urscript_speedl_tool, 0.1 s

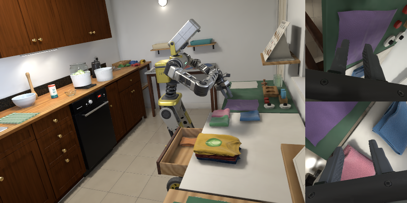R 491 571 1637, 41 90 -14, 47 -34 -82, 42. L 535 597 1928, 49 73 -47, 70 -65 -28, 24. Base. Camera 1501, -4 31 95, 99 14 0

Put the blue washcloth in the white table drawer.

speedl(in_tool([-0.007, 0.095, 0.028, 0.23, -0.17, 0.60]), a=5) # right
rq_move(158) # right
speedl(in_tool([0.000, 0.000, 0.000, 0.00, 0.00, 0.00]), a=5) # left
rq_move(200) # left
set_base([0.000, 0.000, 0.00])
